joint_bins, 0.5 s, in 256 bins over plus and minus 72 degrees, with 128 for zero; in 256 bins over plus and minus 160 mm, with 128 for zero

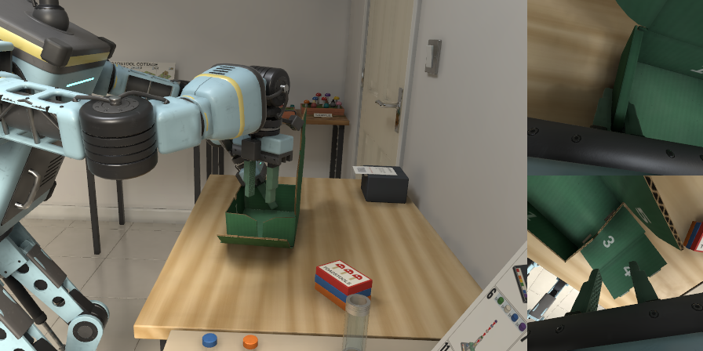R joints 109 33 -75 88 84 -100 2, 555 -182 140, -2 2 -100, 78 -63 -3, 40. L joints 100 26 -90 96 44 -70 70, 598 82 23, 52 -7 -85, -13 -99 1, 10. Torso joints 403. Base. Camera 527 -1039 437, 4 96 -29, 100 -3 2

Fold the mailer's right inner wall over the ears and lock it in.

120 150 133 138 129 134 181 93 128 128 128 128 128 128 128 19 128 128 128 128
